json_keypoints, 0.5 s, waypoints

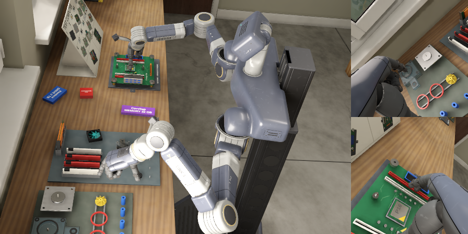R 527 -479 73, 6 6 -100, 15 -99 -5, 96, tips 15 -11 123, 24 104 124, 7 105 125, -10 40 66, -22 39 60. L 432 395 251, 1 1 -100, -100 0 -1, 72, tips 15 13 123, 15 -106 123, 6 -43 74, -10 -40 66, -21 -39 59. Base. Camera 298 1274 1293, -1 -75 -66, -99 -8 11
{"right": {"points": [519.7, -485.9, 192.4, 518.7, -421.9, 75.6, 535.5, -536.5, 70.1], "thumb": [14.5, -10.5, 123.2], "index": [23.8, 104.4, 124.4], "middle": [6.7, 105.5, 125.2], "ring": [-9.7, 40.2, 65.9], "little": [-21.6, 38.5, 59.5]}, "left": {"points": [431.0, 394.2, 371.2, 385.6, 394.8, 251.0, 477.7, 395.0, 251.5], "thumb": [15.1, 12.6, 122.8], "index": [15.5, -105.6, 123.4], "middle": [6.2, -43.4, 74.0], "ring": [-9.7, -40.3, 65.6], "little": [-21.4, -38.8, 59.3]}, "base": [0.0, 0.0, 0.000]}

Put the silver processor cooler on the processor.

{"right": {"points": [511.4, -392.0, 222.9, 497.7, -347.0, 104.4, 535.9, -424.3, 102.0], "thumb": [14.7, 7.2, 124.1], "index": [23.8, 86.9, 125.2], "middle": [6.6, 88.5, 125.2], "ring": [-9.8, 40.1, 66.0], "little": [-21.3, 38.5, 59.0]}, "left": {"points": [430.3, 394.4, 371.4, 384.9, 395.1, 251.1, 477.1, 395.3, 251.7], "thumb": [15.5, 12.4, 123.0], "index": [15.4, -106.1, 123.5], "middle": [6.3, -43.4, 74.1], "ring": [-9.7, -40.3, 65.7], "little": [-20.9, -38.9, 58.5]}, "base": [0.0, -0.2, 0.000]}
